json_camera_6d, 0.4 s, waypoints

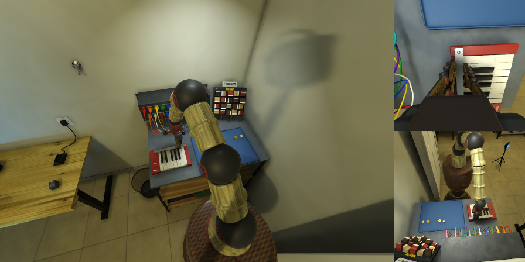R -129 104 1084, 0 64 77, 26 74 -62, 21. Base. Camera 960, 0 -64 -77
{"arm": {"position": [-0.129, 0.104, 1.084], "rotation": [0.965, -0.200, 0.167, 0.261, 0.741, -0.619], "gripper": 0.021}, "base": [0.000, 0.000, 0.000]}

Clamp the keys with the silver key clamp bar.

{"arm": {"position": [-0.129, 0.107, 1.088], "rotation": [0.966, -0.198, 0.167, 0.259, 0.742, -0.618], "gripper": 0.015}, "base": [0.000, 0.000, 0.000]}
